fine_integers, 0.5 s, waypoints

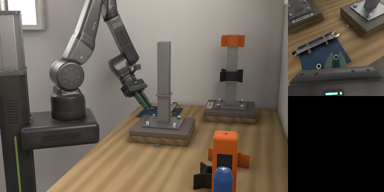R 385 -60 43, 43 -56 -71, -81 -59 -3, 16. Camera -20 -1540 438, 25 94 -23, 97 -26 -1
38481,-5968,4300,23478,-12144,9782,1582

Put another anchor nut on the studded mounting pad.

30923,-22512,10184,27337,-8127,10329,23
